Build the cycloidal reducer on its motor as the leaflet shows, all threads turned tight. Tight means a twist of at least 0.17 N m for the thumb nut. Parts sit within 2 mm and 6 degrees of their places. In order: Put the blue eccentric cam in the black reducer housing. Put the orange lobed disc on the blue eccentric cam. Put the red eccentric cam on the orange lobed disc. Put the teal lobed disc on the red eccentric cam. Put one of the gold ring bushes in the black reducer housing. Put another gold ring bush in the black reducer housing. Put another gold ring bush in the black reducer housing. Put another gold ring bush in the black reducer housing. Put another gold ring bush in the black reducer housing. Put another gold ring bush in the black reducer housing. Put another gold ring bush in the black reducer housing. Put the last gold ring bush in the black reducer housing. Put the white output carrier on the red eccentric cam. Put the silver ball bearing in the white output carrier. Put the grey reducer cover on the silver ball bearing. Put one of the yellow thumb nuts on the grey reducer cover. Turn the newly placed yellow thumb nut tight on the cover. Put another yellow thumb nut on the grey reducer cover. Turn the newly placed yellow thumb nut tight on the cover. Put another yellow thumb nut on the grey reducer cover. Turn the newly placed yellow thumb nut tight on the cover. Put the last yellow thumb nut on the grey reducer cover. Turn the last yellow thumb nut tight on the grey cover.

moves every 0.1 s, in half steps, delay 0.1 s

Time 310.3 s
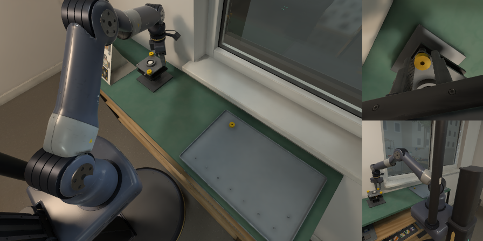C559 R465646421500600500521500402030e442551347

R499498497500384500500
R499498497500386500500
R499498497500384500500
R498498499500384500500
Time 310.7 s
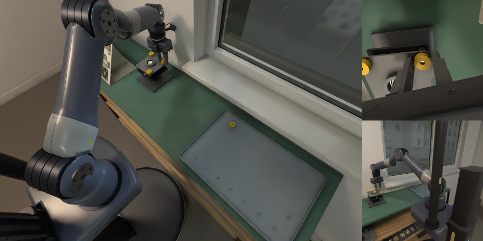C559 R465646421500600500588500453030e442551347

R499498497500384500500
R499498497500384500500
R499496497500384500500
R499498497500384500500
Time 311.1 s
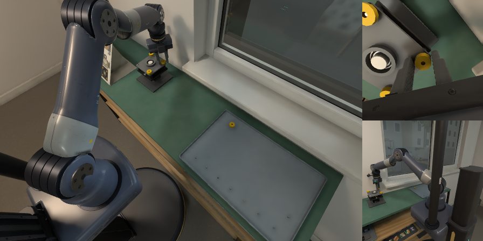C559 R464646421500600500592500538030e442551347

R499498497500386500500
R501498496500386500500
R501496496500400500486
R499496497500476500500
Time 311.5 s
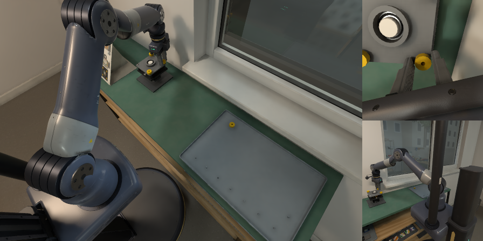C559 R464646421500600500532500595028e442551347

R499498497500556500500
R499498497500594500500
R499498497500602500500
R499498497501602498492
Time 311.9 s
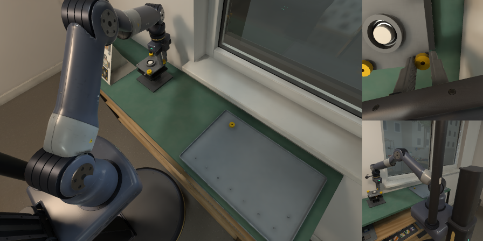C559 R464646421500600500566500575023e442551347

R499498497500600500500
R499498497500602500500
R499498497500602500500
R499498497500602500500
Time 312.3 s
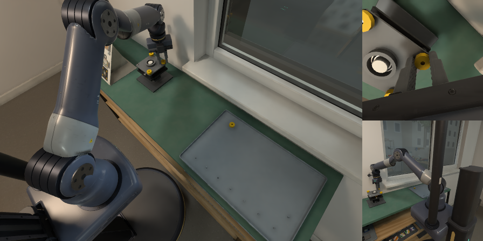C559 R465646421500600500600500508023e442551347

R499498497500602500500
R501498496500600500500
R501498496501594498500
R501498496501560498500
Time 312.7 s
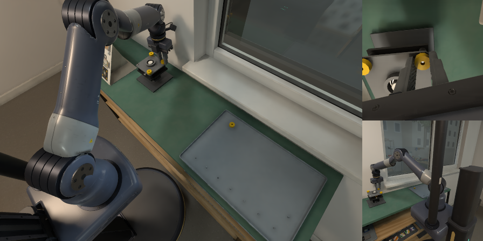C559 R465646421500600500578500438023e442551347

R499498497500522500500
hold
hold
R501498496500534500500
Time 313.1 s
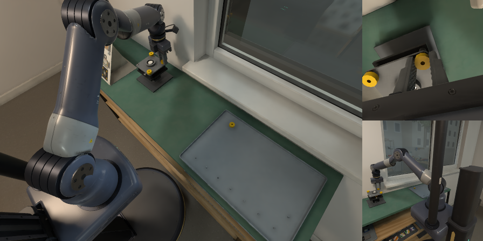C559 R465646421500600500566500425023e442551347

R501498496500568500500
R501498496500582500500
R501498496500584500500
R501498496500584500500
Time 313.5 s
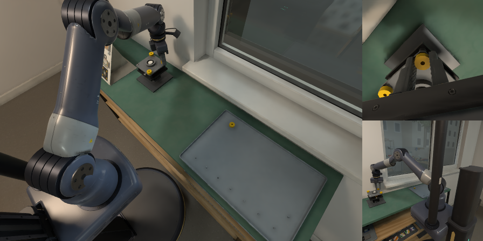C559 R465646421500600500524500403023e442551347

R501498496500580500500
R501498496500550500500
R501498496500520500500
hold
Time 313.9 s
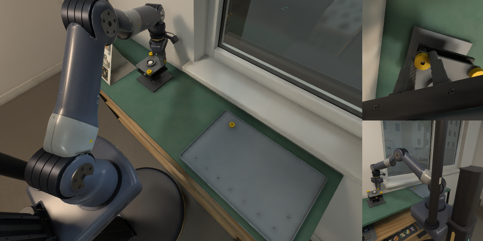C559 R465646421500600500479500402024e442551347

hold
R501498496500550500500
R501498496500598500500
R499498494500614500500
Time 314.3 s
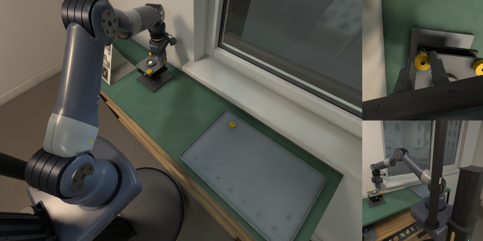C559 R465646421500600500455500411024e442551347

R499498494501608498500
R501498496500568500500
R499498497500526500500
R499498497
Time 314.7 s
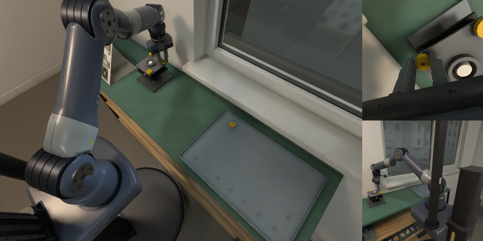C559 R465646420500600500412500452024e442551346

hold
R499498497500506500500
R499498497500522500500
R499498497500538500500
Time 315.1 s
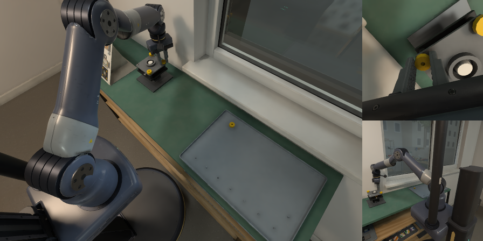C559 R465646420500600500410500456024e442551347

R499498497500546500500
R499498497500544500500
R499498497500526500500
hold
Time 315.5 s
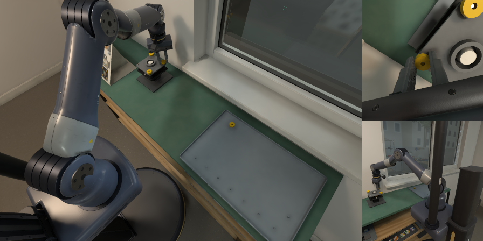C559 R465646420500600499401500486023e442551347

hold
R499498497503500499510
R499498497503500499507
R501498496500500500500
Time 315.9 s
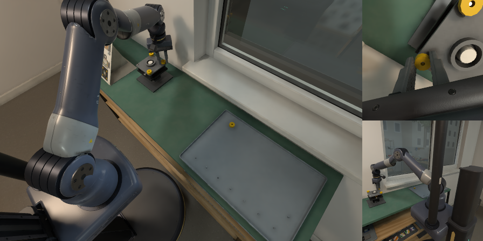C559 R465646420500600500401500487029e442551347

hold
R499494497
R499480497
R506464492500498500500
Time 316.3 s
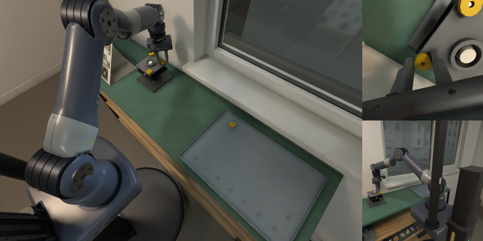C559 R464645420500600500401500487030e442551346

R527460468500486500500
R551464443500472500500
R573482422500448500500
R583504411500428500500
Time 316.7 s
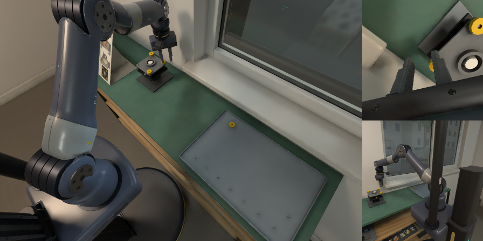C559 R472638412500600500404500472030e444544341

R586516406500418500500
R586518406500416500500
R587520405500416500500
R586520406498418499500
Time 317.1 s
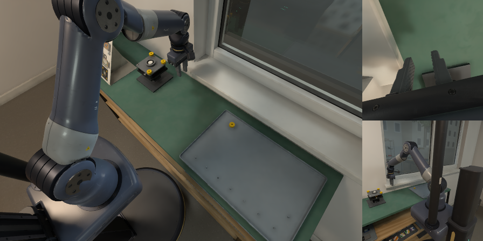C559 R491641392500600500437500422030e453538331

R585520408498416499500
R587520409500416500500
R587520409500416500500
R586520406498416499500
